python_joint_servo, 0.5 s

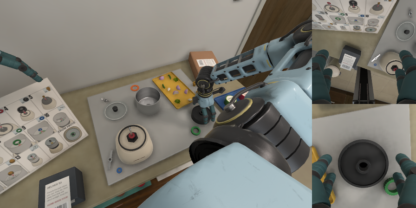R joints 28 107 -72 113 -103 53 47, 245 -538 64, -11 -17 -98, -86 51 1, 105, tips 18 -61 131, 19 60 132, -19 61 131, -19 -61 131. L joints 110 -13 -105 22 -65 101 -55, 577 1 380, 0 0 -100, 0 -100 0, 112, tips 19 66 131, 19 -66 131, -19 -66 131, -19 66 131. Torso joints 818. Base. Head -46 50. Camera 106 -58 653, 44 -46 -77, -72 -69 0
right.servo_j([0.486, 1.870, -1.265, 1.974, -1.795, 0.918, 0.827])
right.gripper.move(0.105)
right.move_thumb(0.018, -0.061, 0.131)
right.move_index(0.019, 0.060, 0.132)
right.move_middle(-0.019, 0.061, 0.131)
right.move_ring(-0.019, -0.061, 0.131)
left.servo_j([1.926, -0.219, -1.827, 0.387, -1.133, 1.769, -0.966])
left.gripper.move(0.112)
left.move_thumb(0.019, 0.066, 0.131)
left.move_index(0.019, -0.066, 0.131)
left.move_middle(-0.019, -0.066, 0.131)
left.move_ring(-0.019, 0.066, 0.131)
torso.move(0.818)
base.move(0.000, 0.000, 0.000)
head.move(-0.810, 0.880)

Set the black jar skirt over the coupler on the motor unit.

right.servo_j([0.458, 1.797, -1.289, 1.916, -1.847, 0.879, 0.859])
right.move_index(0.019, 0.061, 0.131)
left.servo_j([1.926, -0.218, -1.827, 0.389, -1.133, 1.769, -0.965])
